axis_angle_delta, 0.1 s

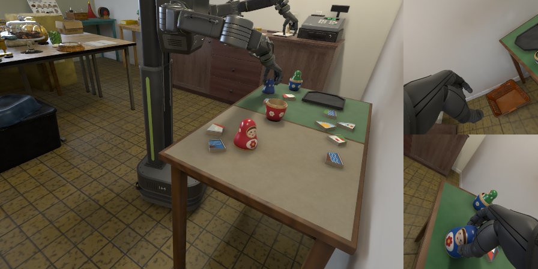R 496 16 851, 0 0 -100, 74 67 0, 39, tips 13 12 105, 18 64 105, 3 65 105, -10 64 102, -23 65 92. L 552 384 1042, 0 -1 -100, -100 -1 0, 26, tips 13 -13 105, 12 -66 105, 5 -36 62, -8 -34 55, -18 -33 50. Base. Camera 488 -1166 1205, -23 83 -51, 95 29 5

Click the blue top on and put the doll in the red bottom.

right position: 0.0 0.0 0.0; gripper: 2.5; thumb: 0.0 0.4 0.0; index: 0.0 -0.1 0.0; middle: 0.0 -0.1 0.0; ring: 0.0 -0.6 0.0; little: 0.0 -0.4 0.0
left position: 0.0 0.0 0.0; gripper: 2.5; thumb: 0.0 0.0 0.0; index: 0.0 -0.1 0.0; middle: 0.0 0.0 0.0; ring: 0.0 0.0 0.0; little: 0.0 0.0 -0.1
base: 0.0 0.0 0.0
